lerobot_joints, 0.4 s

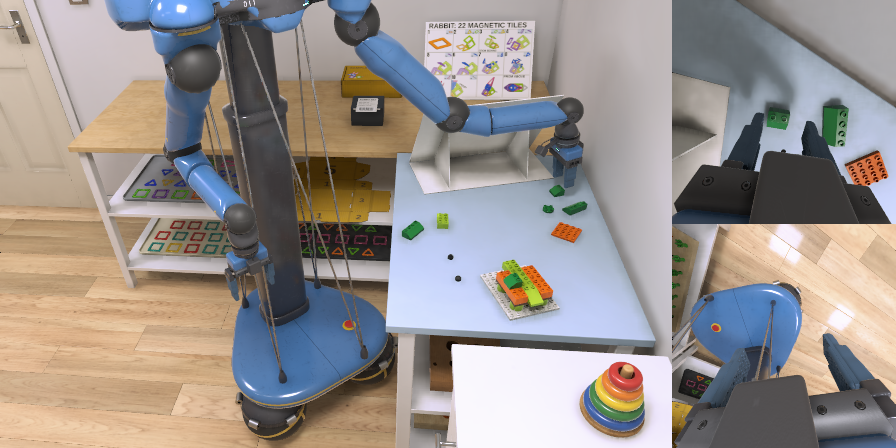R joints -2 -42 128 0 -86 2, 179 -212 735, 0 0 -100, 0 -100 0, 94. L joints 56 38 58 -2 -88 12, 406 721 819, 5 13 -99, 93 -36 0, 50. Torso joints 646. Base. Camera 1236 -593 1756, -68 42 -60, 56 83 -5
{"right_j1.pos": -2.0, "right_j2.pos": -42.0, "right_j3.pos": 128.3, "right_j4.pos": 0.0, "right_j5.pos": -86.3, "right_j6.pos": 2.0, "right_grip.pos": 100, "left_j1.pos": 56.5, "left_j2.pos": 37.9, "left_j3.pos": 57.7, "left_j4.pos": -1.7, "left_j5.pos": -87.8, "left_j6.pos": 12.4, "left_grip.pos": 53, "t1.pos": 646.1, "forward.pos": 0.0, "left.pos": 0.0, "turn_left.pos": 0.0}

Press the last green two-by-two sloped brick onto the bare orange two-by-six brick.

{"right_j1.pos": -2.0, "right_j2.pos": -42.0, "right_j3.pos": 128.2, "right_j4.pos": 0.0, "right_j5.pos": -86.2, "right_j6.pos": 2.0, "right_grip.pos": 100, "left_j1.pos": 57.1, "left_j2.pos": 36.6, "left_j3.pos": 57.6, "left_j4.pos": -1.6, "left_j5.pos": -86.4, "left_j6.pos": 11.9, "left_grip.pos": 53, "t1.pos": 646.2, "forward.pos": 0.1, "left.pos": -0.1, "turn_left.pos": 0.0}
